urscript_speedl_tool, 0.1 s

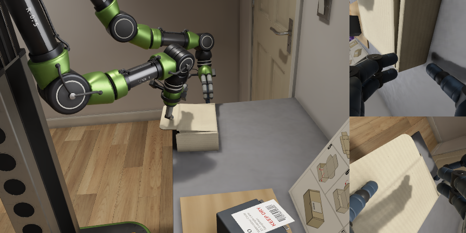R -39 512 1046, 4 70 72, 44 -66 61, 81, tips 0 -50 145, 12 48 147, -12 48 147. L 83 567 1184, 1 60 -80, 1 80 60, 38, tips 0 34 146, 12 -22 145, -12 -21 144. Base. Camera 1423, -4 47 88, 100 9 0

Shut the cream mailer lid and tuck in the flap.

speedl(in_tool([0.000, 0.000, 0.000, 0.00, 0.00, 0.00]), a=5) # right
rq_move(89) # right
set_thumb([0.000, 0.000, 0.000]) # right
set_index([0.000, 0.000, 0.000]) # right
set_middle([0.000, 0.000, 0.000]) # right
speedl(in_tool([-0.126, -0.065, 0.046, 0.08, 0.49, 0.47]), a=5) # left
rq_move(156) # left
set_thumb([0.000, 0.000, 0.000]) # left
set_index([0.000, -0.020, 0.010]) # left
set_middle([0.000, -0.014, 0.013]) # left
set_base([0.000, 0.000, 0.00])
